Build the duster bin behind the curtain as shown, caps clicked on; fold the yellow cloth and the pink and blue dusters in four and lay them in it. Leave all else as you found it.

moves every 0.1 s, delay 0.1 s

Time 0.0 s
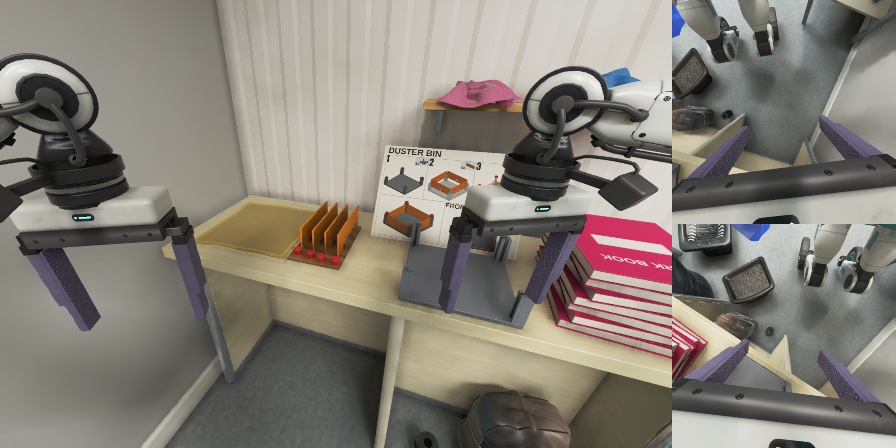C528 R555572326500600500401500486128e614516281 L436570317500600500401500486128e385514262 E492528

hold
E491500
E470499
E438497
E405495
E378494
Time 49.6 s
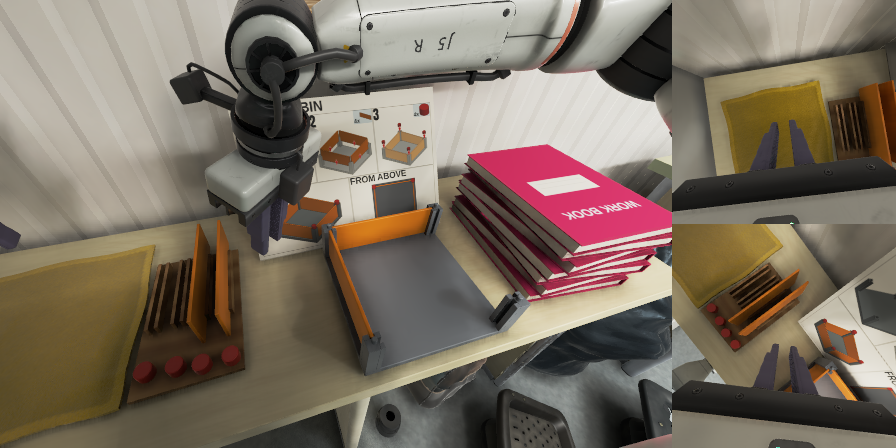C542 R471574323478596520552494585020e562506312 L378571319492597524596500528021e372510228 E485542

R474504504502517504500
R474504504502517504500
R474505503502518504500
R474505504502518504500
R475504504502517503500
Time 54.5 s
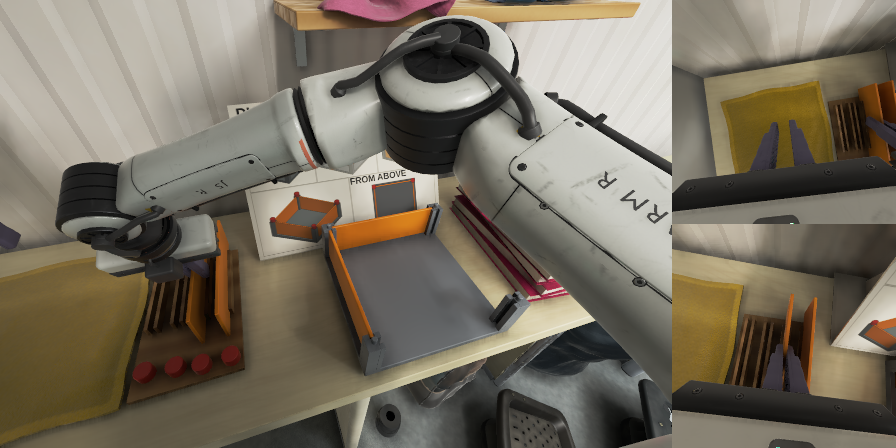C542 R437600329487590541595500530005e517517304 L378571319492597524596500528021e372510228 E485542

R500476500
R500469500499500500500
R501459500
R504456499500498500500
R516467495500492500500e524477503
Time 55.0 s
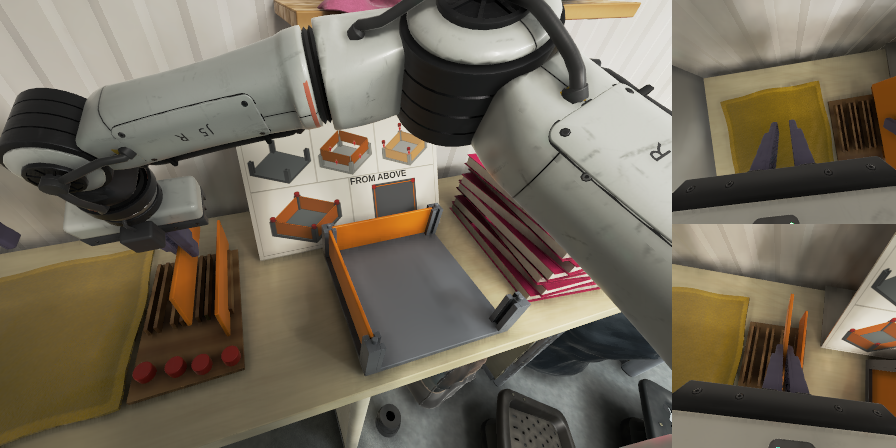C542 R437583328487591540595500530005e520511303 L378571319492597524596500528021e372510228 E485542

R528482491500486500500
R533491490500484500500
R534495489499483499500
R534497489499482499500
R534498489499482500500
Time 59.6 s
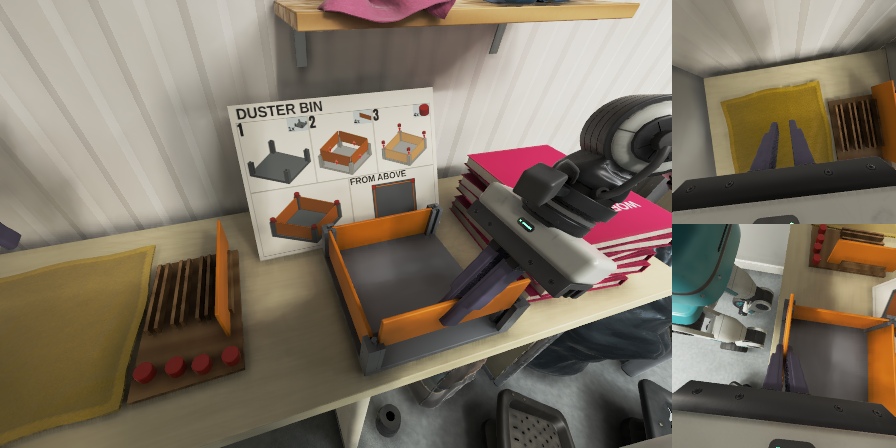C542 R535586299459590488472500596005e629535274 L378571319492597524596500528021e372510228 E485542

R500506500
R500506500
R500505500
R500505500
R500506500
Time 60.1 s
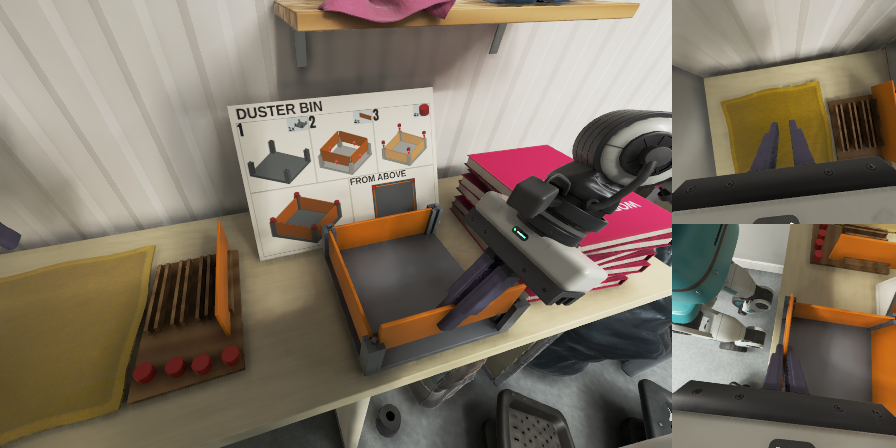C542 R535589299459590488472500596005e629535274 L378571319492597524596500528021e372510228 E485542

R500506500
R500505500
R500505500
R500505500
R500505500
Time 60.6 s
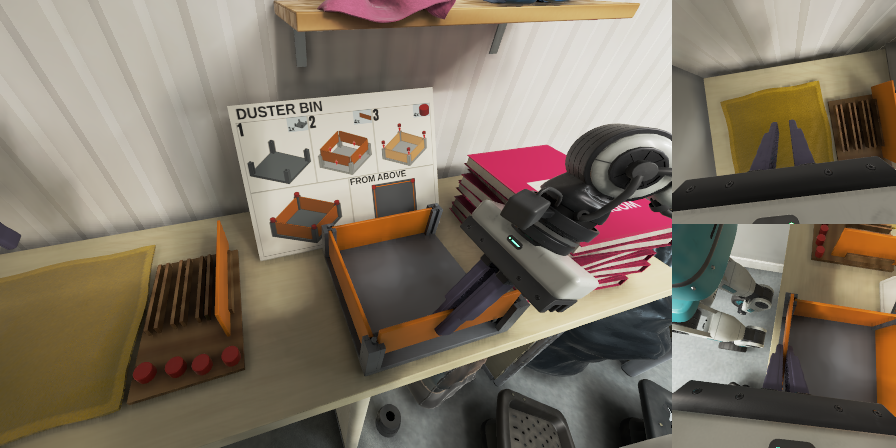C542 R535592299459590488472500596005e629536273 L378571319492597524596500528021e372510228 E485542

R500506500
R500506500
R500505500
R500505500
R500505500
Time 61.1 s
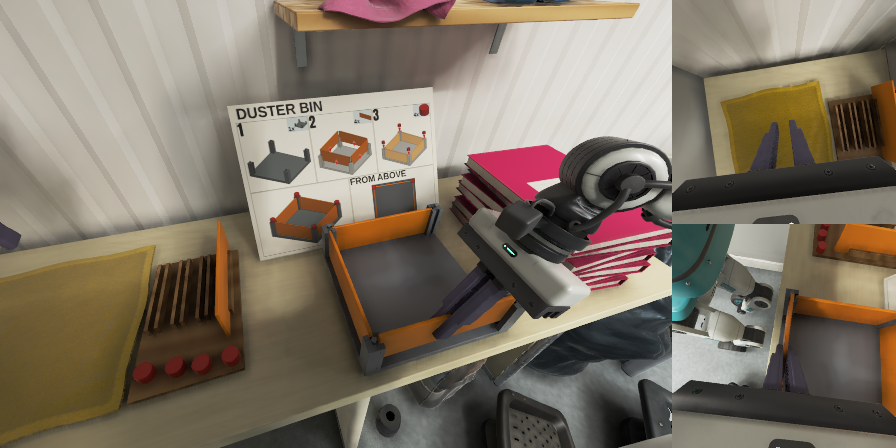C542 R535595299459590488472500596005e629536273 L378571319492597524596500528021e372510228 E485542

R500506500
R500506500
R500505500
R500503500
R500503500
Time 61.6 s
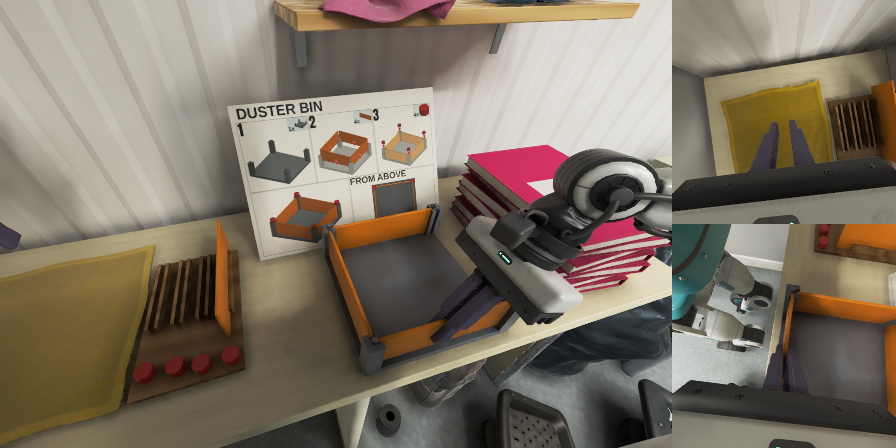C542 R535598299459590488472500596005e629537273 L378571319492597524596500528021e372510228 E485542

R500503500
R500502500
hold
hold
R500500500
hold
hold
hold
R500500500500500500515
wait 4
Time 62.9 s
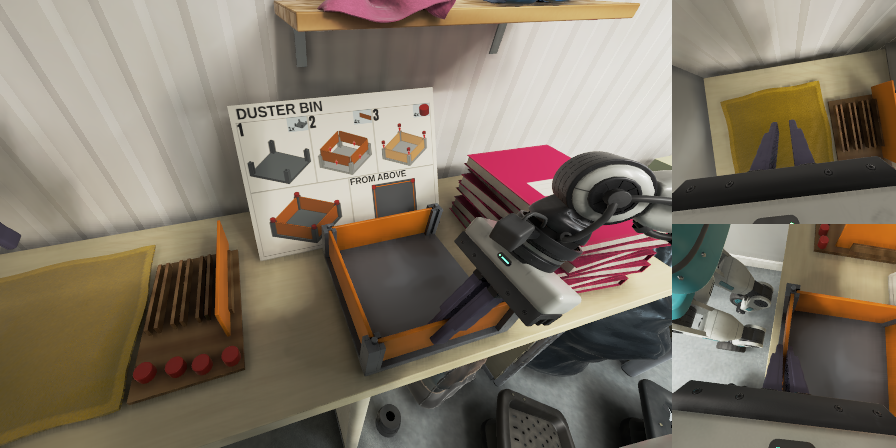C542 R535599299459590488472500596005e629537273 L378571319492597524596500528021e372510228 E485542

hold
hold
hold
hold
R500499500
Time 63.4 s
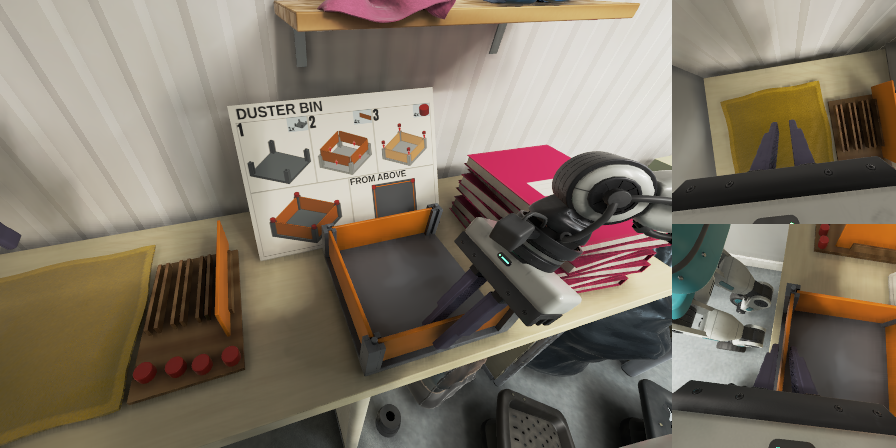C542 R535599299459590488472500596020e629537273 L378571319492597524596500528021e372510228 E485542

R500494500
R500488500
R499479500
R498470500
R493464502500503499500
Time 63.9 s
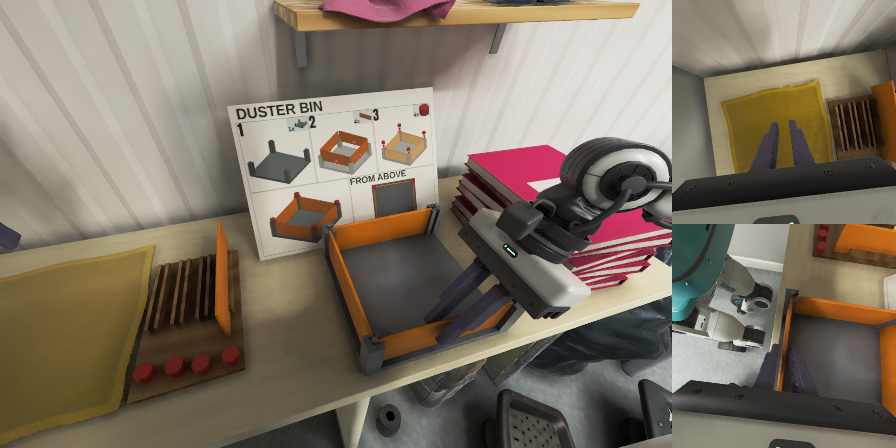C542 R535594299459590488472500596020e629536273 L378571319492597524596500528021e372510228 E485542

R487465505500506499500
R477477508500511499500
R468490512500515498500
R464497514499517498500e475484535
R463498514500517499500
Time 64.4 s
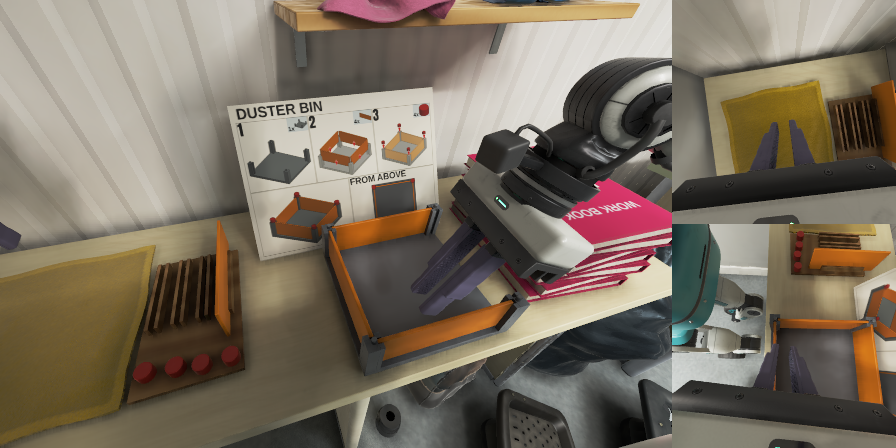C542 R525579303460592494487500599020e623531285 L378571319492597524596501528021e372510228 E485542

R464498513500518499500
R465498513500518499500
R465497514500517499500
R465497514500517499500
R465498513500518499500e460481521
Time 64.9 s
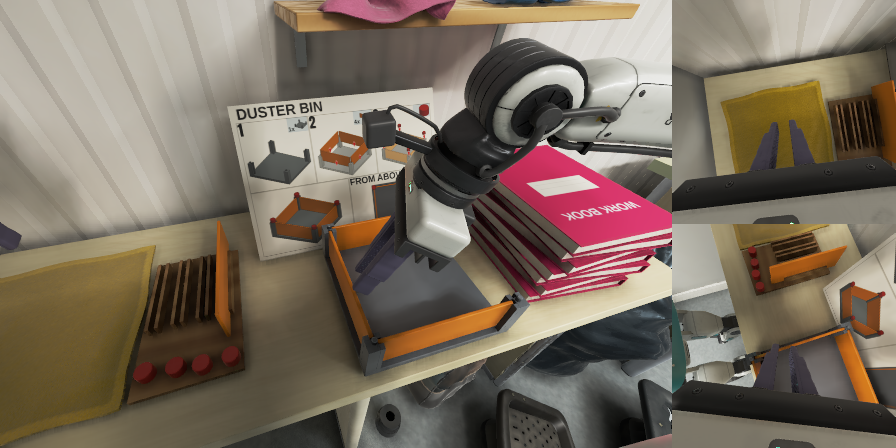C542 R506578310463593506520501598020e605523302 L378571319492597524596501528021e372510228 E485542

R465498513500518499500
R465497513500517499500
R466498513500517499500 L500500500
R467500513500518499500
R467501512499518499500
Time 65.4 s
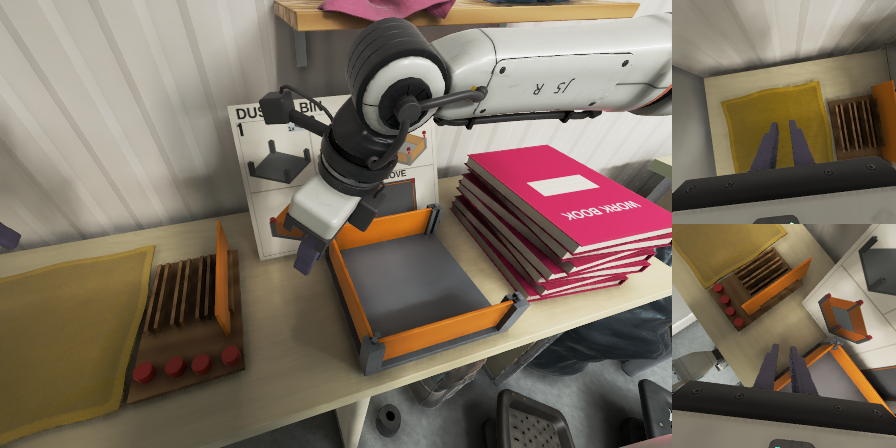C542 R486577317470594517550500586020e581513312 L378571319492597524596501528021e372510228 E485542

R467502511499517499500
R468504510499517499500
R468505510499517499500
R468504511499517499500
R467504510498517499500
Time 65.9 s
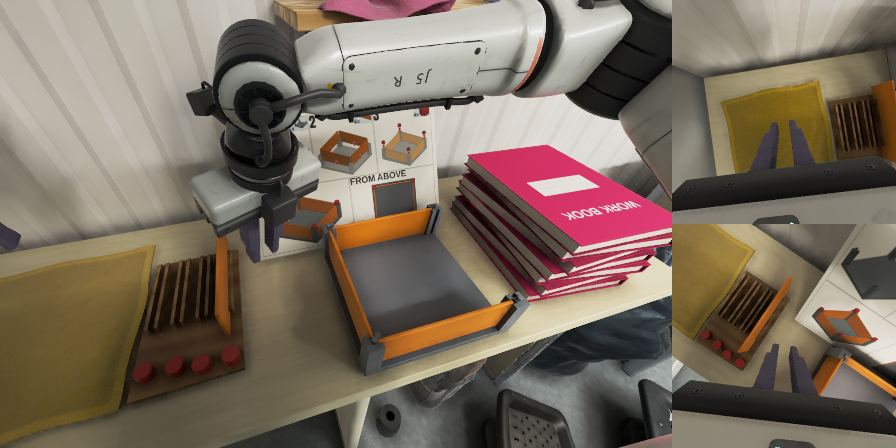C542 R468579323480595523576500565020e557510314 L378571319492597524596501528021e372510228 E485542

R468504510498517499500
R468504510499517499500
R469505510500516499500
R475512507500512500500
R484519505500508500500
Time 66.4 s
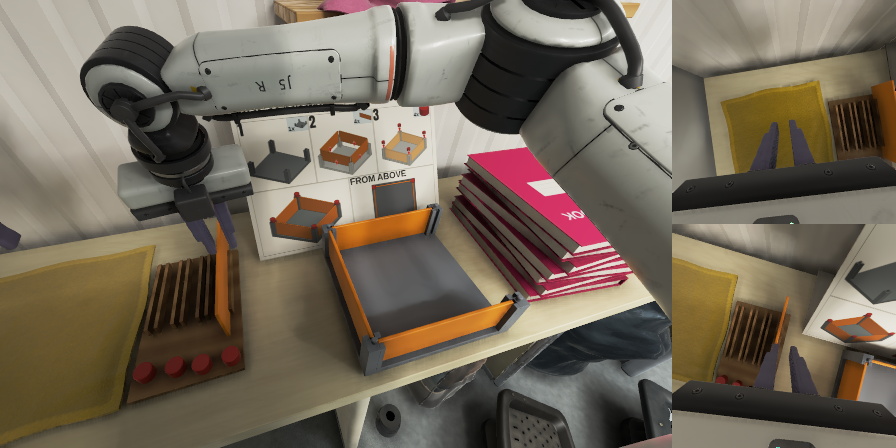C542 R451581328491597524593499537020e532512310 L378571319492597524596501528021e372510228 E485542

R493520504500504501500
R498516501500501501500
R500509501
hold
hold
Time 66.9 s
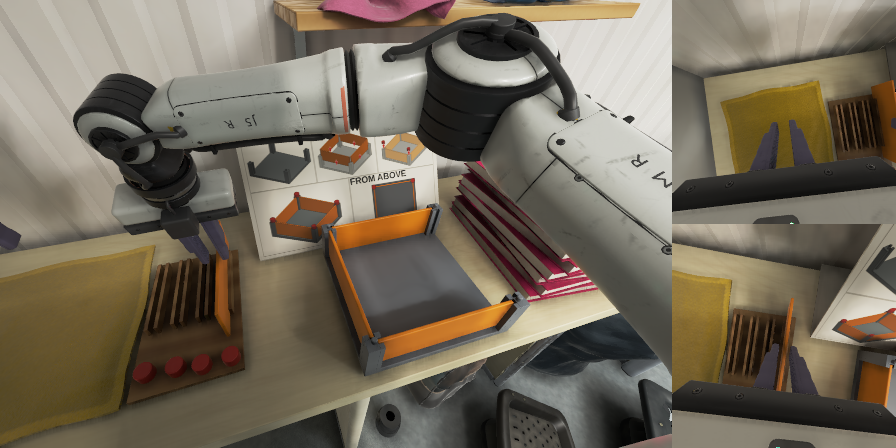C542 R446590330492597525595500530020e526517309 L378571319492597524596500528021e372510228 E485542

hold
R500501500
R500503500
R500506500
R500506499
R500506499
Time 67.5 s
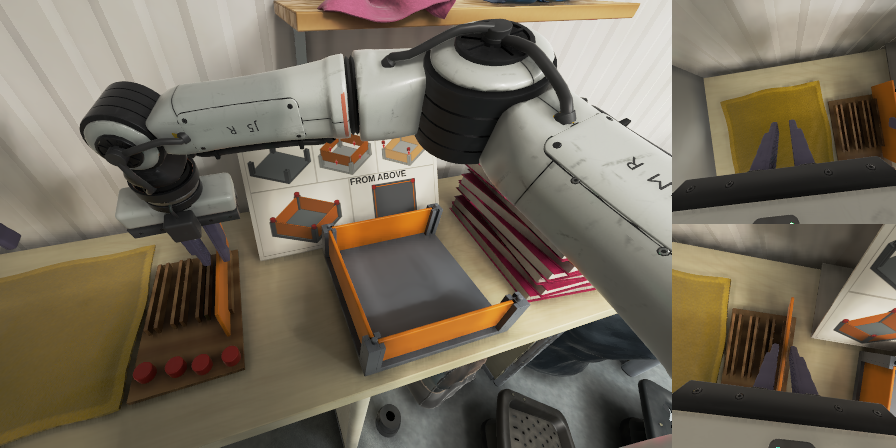C542 R446591330492597525595500530020e526518309 L378571319492597524596500528021e372510228 E485542

R500505500
R500505501
R500506501
R500506500
R500506500e499498499
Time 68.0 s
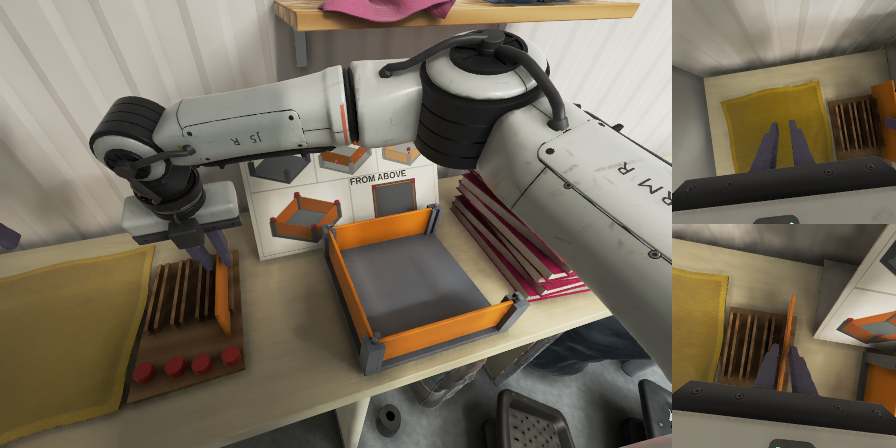C542 R446594330492597525595500530020e526519310 L378571319492597524596500528021e372510228 E485542

R500506500e499499499
R500505500
R500506500500501500500
R500505500
R500505500
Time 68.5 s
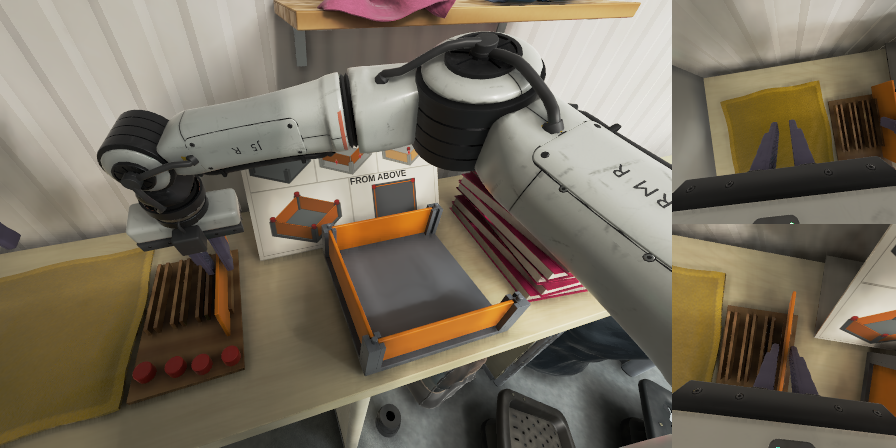C542 R446597330492597525596500530020e526519310 L378571319492597524596500528021e372510228 E485542

R501504500
hold
R500500500
hold
R500500500500500500480
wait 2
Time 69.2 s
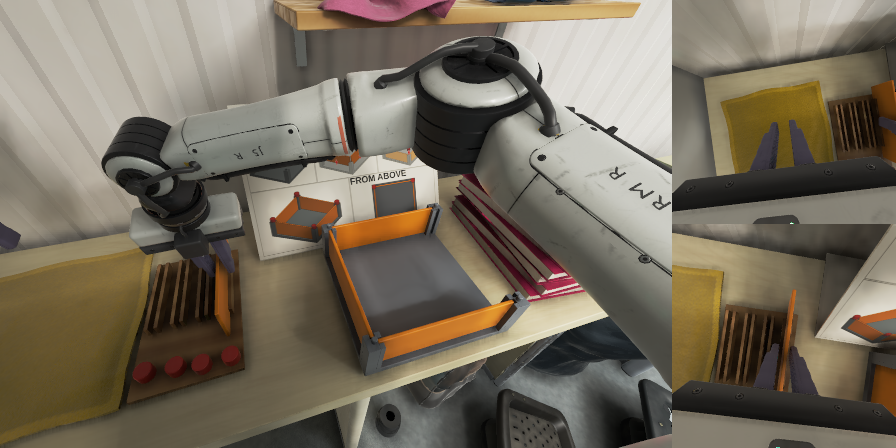C542 R446599330492597525596500530020e525520310 L378571319492597524596500528021e372510228 E485542

hold
hold
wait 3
R499493500
R499485500
R499476500
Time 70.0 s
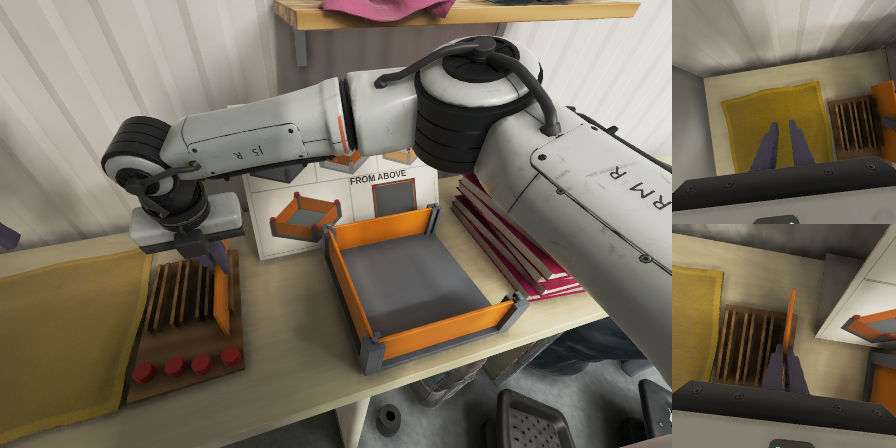C542 R446598330492597525596500530005e526520310 L378571319492597524596500528021e372510228 E485542

R500469500
R501460500
R505455498
R518465490
R532479482
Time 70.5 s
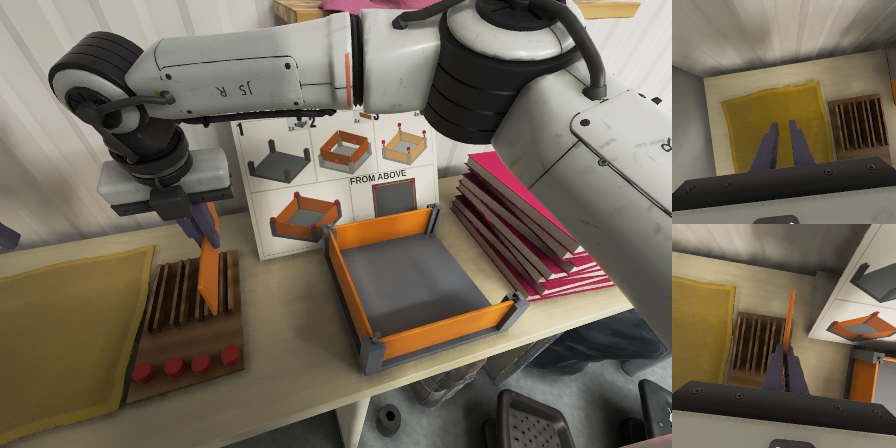C542 R447579330492597525596500529005e527511308 L378571319492597524596500528021e372510228 E485542

R541489479
R544493479499501499500
R546497486
R548499494499501499500
R549500502
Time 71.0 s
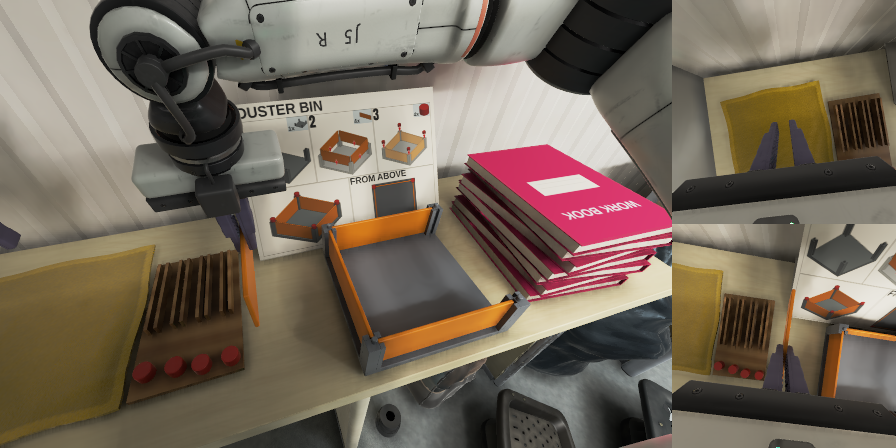C542 R468572320492596525596500529005e548504311 L378571319493597524596500528021e372510228 E485542

R548501508
R548501511
R549501511e549504494
R549501510
R548500510
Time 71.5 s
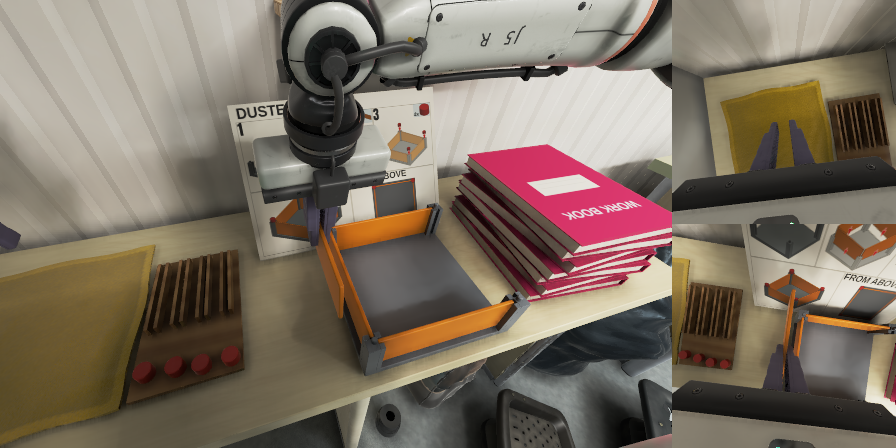C542 R495572324492597525596500529005e575505310 L378571319493597524596500528021e372510228 E485542

R548500511
R548500511
R548501511
R548501510e541514477
R548500510e539513474
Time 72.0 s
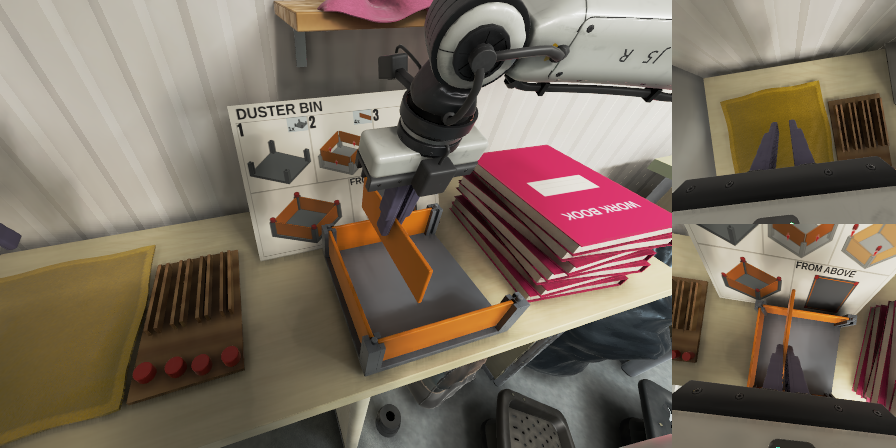C542 R521573330492597525596500529005e600513302 L378571319493597524596500528021e372511228 E485542

R548499511
R548500511
R547501511
R540503509
R532506507
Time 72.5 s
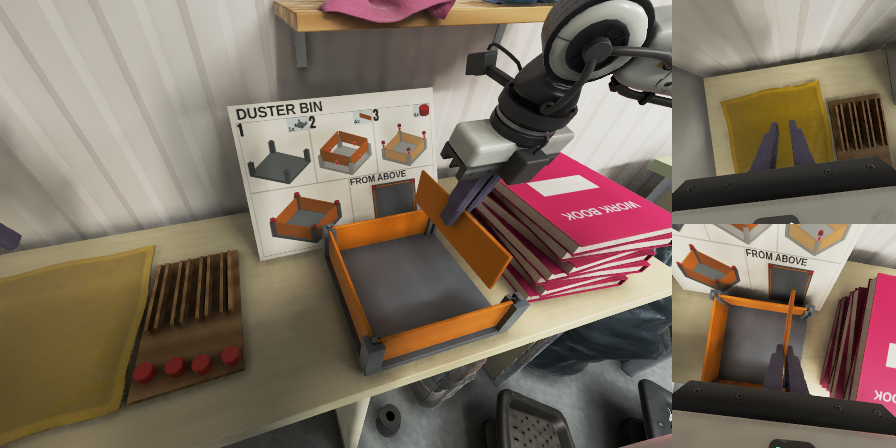C542 R547573336492597525596500529005e619522288 L378571319493597524596500528021e372511228 E485542

R520510504
R510512502
R503508501500500500500
hold
hold
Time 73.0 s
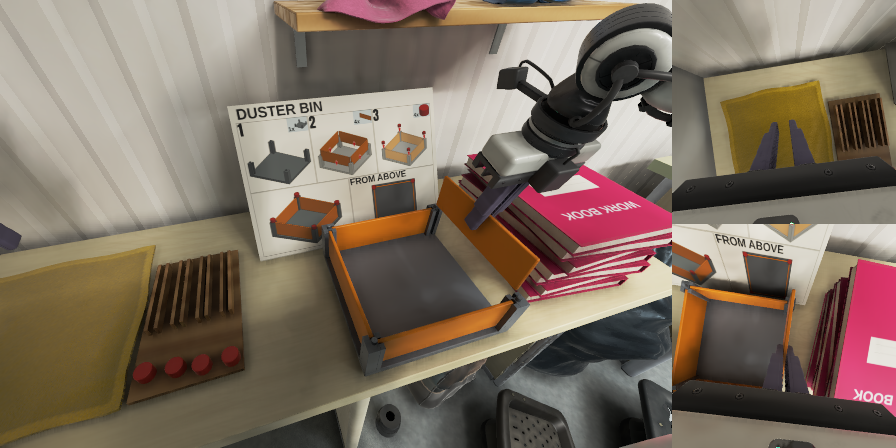C542 R557578338493597525596500529005e624527282 L378571319492597524596500528021e372510228 E485542

hold
R500501499
R501502498
R501502498
R500503499
R500504500
R500504500
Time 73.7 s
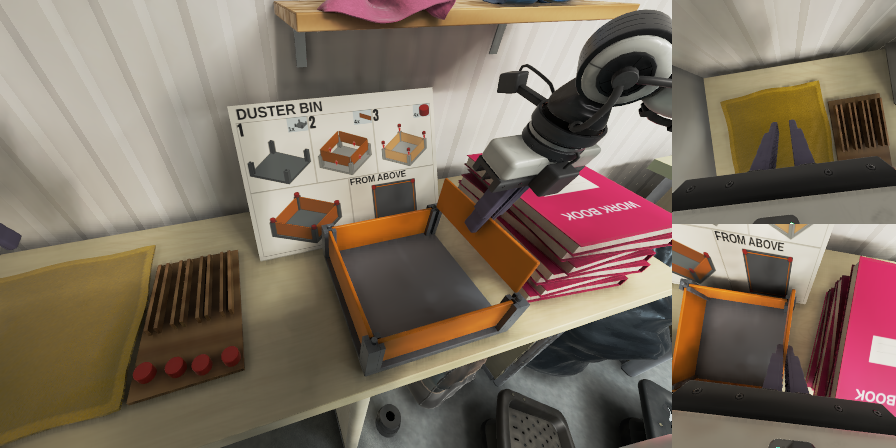C542 R557579338493597525596500529005e624528281 L378571319492597524596500528021e372510228 E485542

R500504500
R500505500
R500506500
R500506500
R500505500
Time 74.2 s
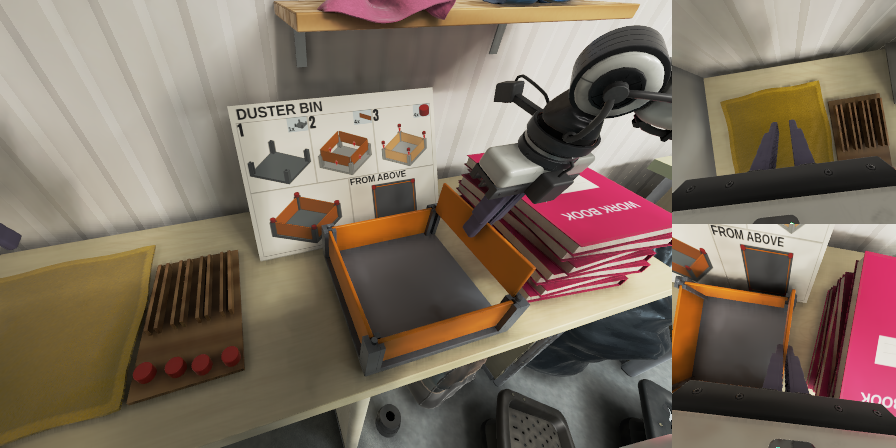C542 R558582338493597525596500528005e625529281 L378571319492597524596500528021e372510228 E485542

R500505500
R500505500
R500505500
R500506499
R500506499
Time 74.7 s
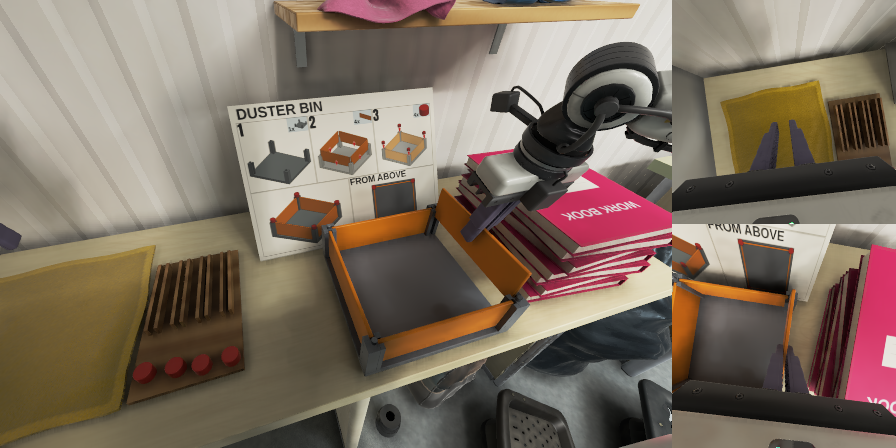C542 R558585338493597525596500529005e625530281 L378571319492597524596500528021e372510228 E485542

R500505500
R500505500
R500505500
R500506500
R500506500
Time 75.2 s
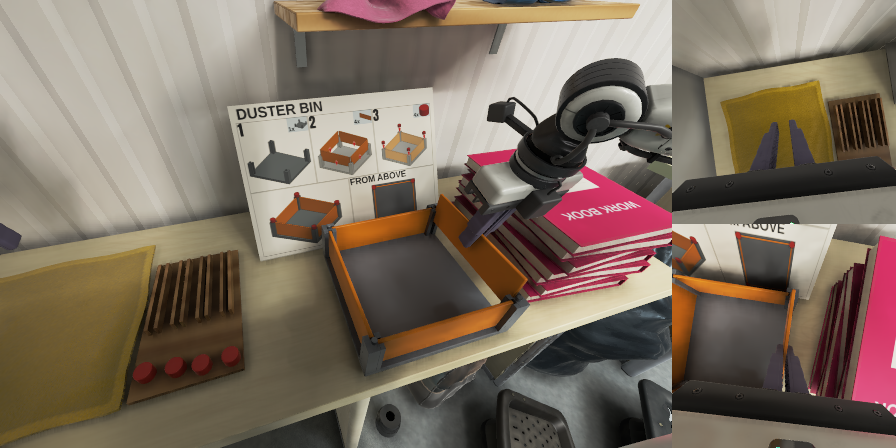C542 R558588338493597525596500528005e625530281 L378571319492597524596500528021e372510228 E485542

R500505500
R500505500
R500505500
R500505500
R500505500
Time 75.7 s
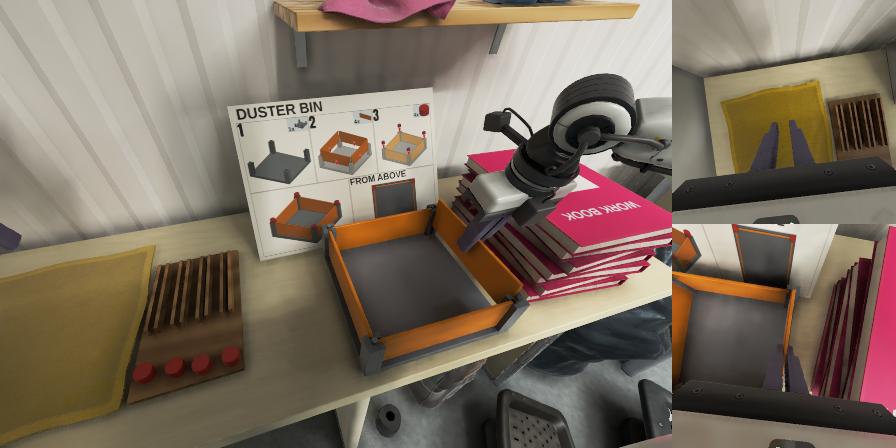C542 R558591338493597524596500528005e625531280 L378571319492597524596500528021e372510228 E485542

R500506500
R500506500
R500505500
R500505500
R500505500
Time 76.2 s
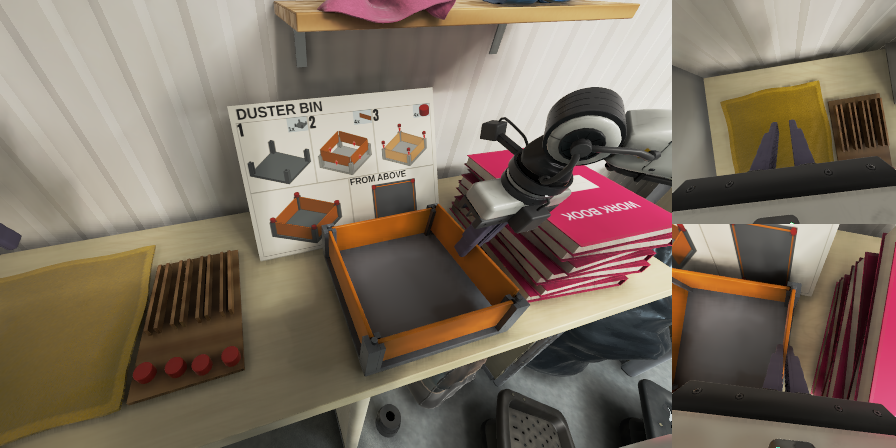C542 R558594338493597525596500528005e625532280 L378571319492597524596500528021e372510228 E485542

R500506500
R500506500
R500504500
R500503500
R500503500
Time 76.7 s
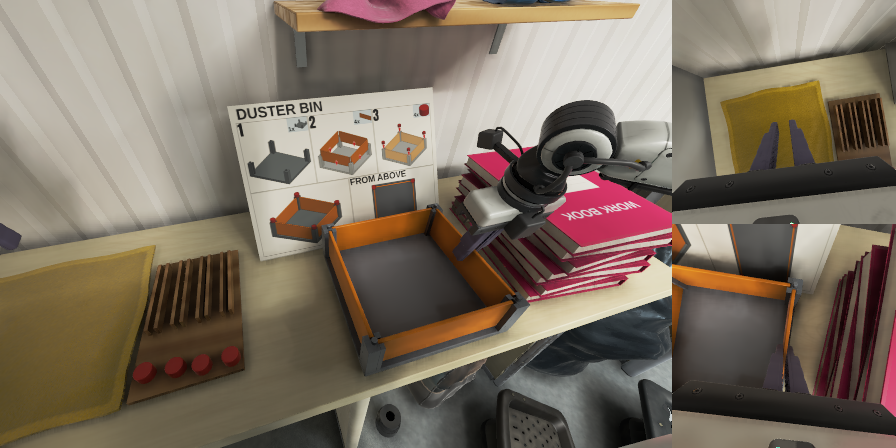C542 R558597338493597524596500528005e626533280 L378571319492597524596500528021e372510228 E485542

R500503500
hold
R500502499500500500500
hold
hold
R500500500
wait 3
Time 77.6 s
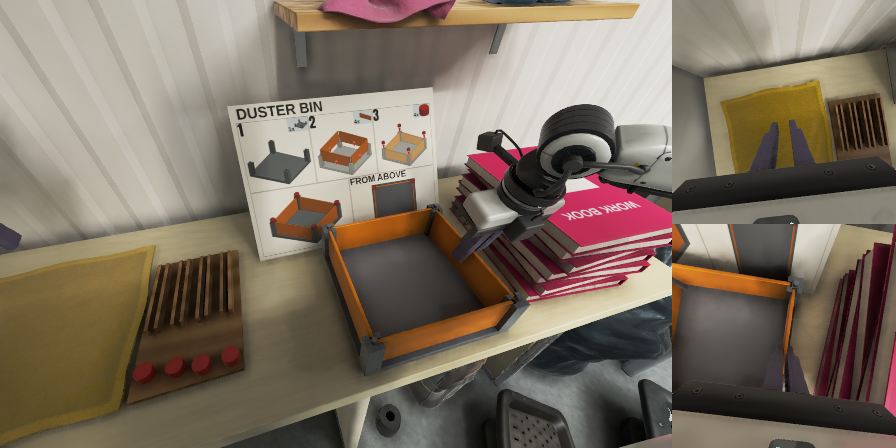C542 R558598338493597525596500528005e626533280 L378571319492597524596500528021e372511228 E485542

R500500500500500500537
hold
hold
hold
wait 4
R500494500
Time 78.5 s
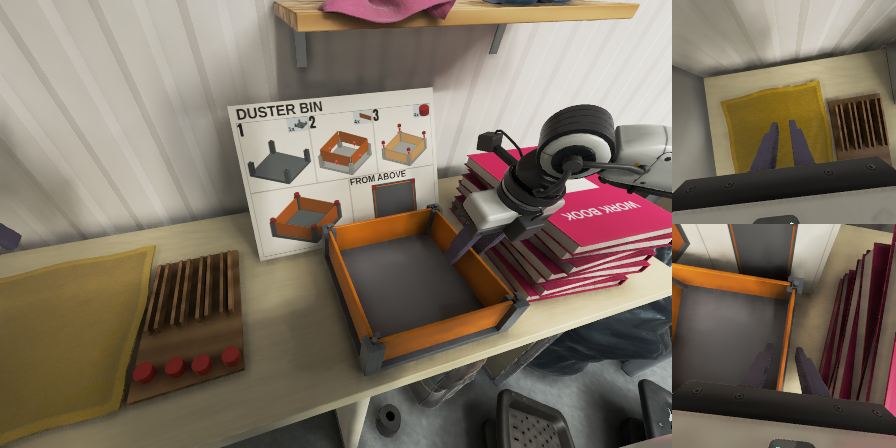C542 R558598338493597525596500528042e626533280 L378571319492597524596500528021e372510228 E485542

R500487500
R499479500
R498472499
R494465498500498500500
R488464495500495500500
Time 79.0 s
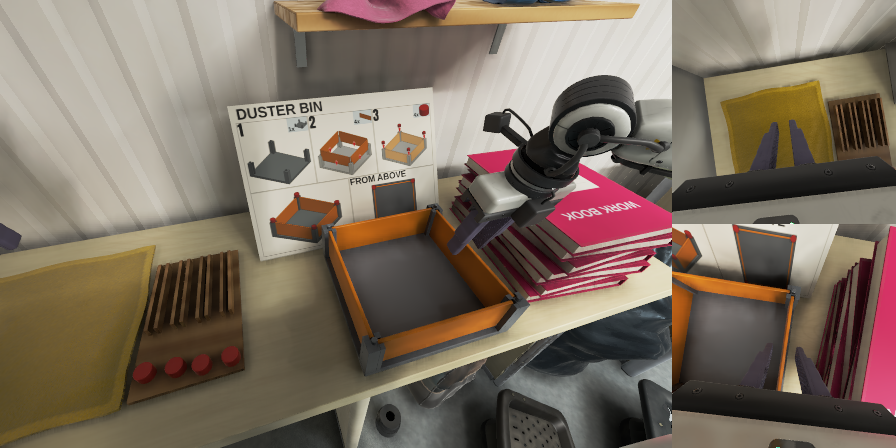C542 R557589338492597525596500528042e625531281 L378571319492597524596500528021e372510228 E485542

R479477491500490500500
R471491488501486500500
R467498486501484501500
R466499485500483501500e490490512
R466499486500483501500
